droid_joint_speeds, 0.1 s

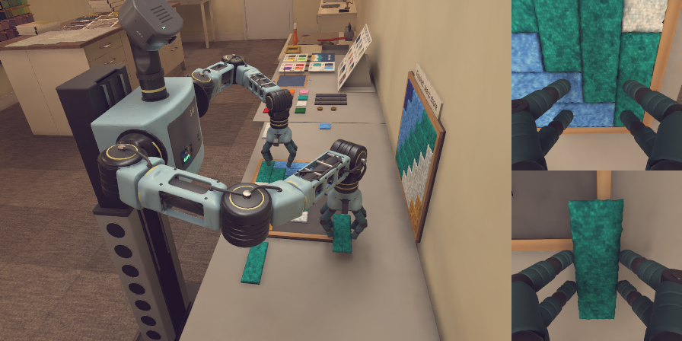R joints 81 19 -85 76 81 -90 58, 528 -57 62, 0 0 -100, 100 -1 0, 43, tips 19 -30 131, 19 30 131, -19 30 131, -19 -30 131. L joints 66 85 -77 139 82 -85 53, 318 280 61, -2 -1 -100, -100 1 2, 51, tips 19 34 131, 19 -34 131, -19 -34 131, -19 34 131. Torso joints 643. Base. Camera 480 -797 711, -19 82 -53, 98 18 -7

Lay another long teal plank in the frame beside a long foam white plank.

[0.11, -0.21, -0.17, 0.00, 0.12, 0.08, 0.24, 0.74, 0.000, 0.000, 0.000, 0.000, 0.000, 0.000, 0.000, 0.000, 0.000, 0.000, 0.000, 0.000, -0.07, 0.95, -0.08, -0.03, 0.16, 0.40, -0.94, 0.54, 0.000, 0.000, 0.000, 0.000, 0.000, 0.000, 0.000, 0.000, 0.000, 0.000, 0.000, 0.000, -0.001, 0.000, 0.000, 0.00]
